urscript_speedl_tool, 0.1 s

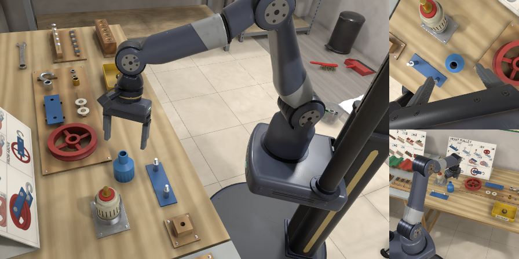R -119 617 614, -6 97 -24, -97 0 24, 90. Base. Camera 1543, 7 67 74, 99 -10 0

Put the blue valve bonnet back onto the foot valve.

speedl(in_tool([0.001, 0.002, 0.045, 0.06, -0.20, -0.17]), a=5)
rq_move(57)
set_base([0.000, 0.000, 0.00])
